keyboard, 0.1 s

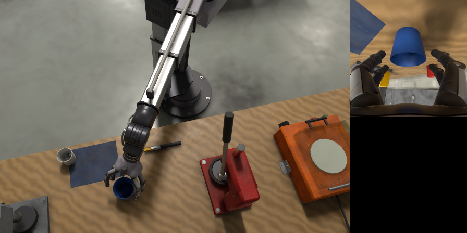R -165 995 180, -25 81 -53, 91 0 -42, 98, tips 19 -57 147, 18 57 147, -18 57 147, -18 -57 147. Camera 1069, 2 90 43, 100 -3 0

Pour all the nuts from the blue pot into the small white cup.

> r10
